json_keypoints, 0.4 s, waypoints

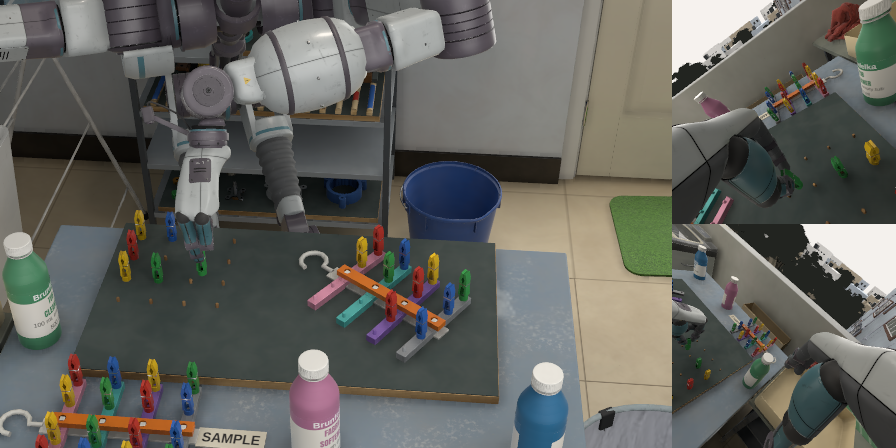R 549 -481 362, 0 0 -100, 100 0 0, 119, tips 21 -14 152, 30 130 154, 6 130 155. L 709 -174 99, 1 0 -100, -97 23 -1, 0, tips 21 -44 153, 24 -70 154, 9 -54 81. Camera 2087 -288 1240, -76 19 -63, 25 97 -1
{"right": {"points": [549.1, -481.1, 482.4, 479.8, -480.9, 362.3, 618.8, -481.1, 362.5], "thumb": [21.3, -13.6, 151.9], "index": [30.0, 129.6, 153.6], "middle": [5.7, 130.3, 154.5]}, "left": {"points": [708.1, -174.2, 219.1, 699.2, -171.4, 99.0, 718.6, -176.1, 99.1], "thumb": [21.5, -44.0, 152.7], "index": [24.4, -70.4, 154.4], "middle": [8.5, -54.3, 80.7]}}

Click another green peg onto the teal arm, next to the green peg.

{"right": {"points": [550.0, -478.9, 482.8, 480.6, -478.9, 362.7, 619.6, -478.9, 362.9]}, "left": {"points": [753.9, -80.7, 228.1, 746.8, -77.5, 107.9, 765.2, -86.1, 108.3], "thumb": [23.5, -60.1, 147.7], "index": [26.9, -54.5, 148.4], "middle": [8.5, -56.3, 78.1]}}
